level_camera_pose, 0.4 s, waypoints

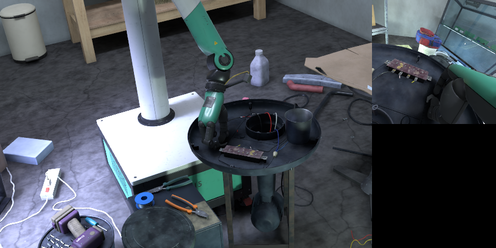R 11 862 1316, 11 99 -9, -58 -1 -82, 2, tips 25 42 132, 27 74 135, 9 54 86. Camera 1303, -5 51 86, 99 11 0
R503715579511599491442499418002t500500500i500500500m500500500

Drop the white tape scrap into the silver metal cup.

R503714579511599491442499418000t499507501i500492501m500500507
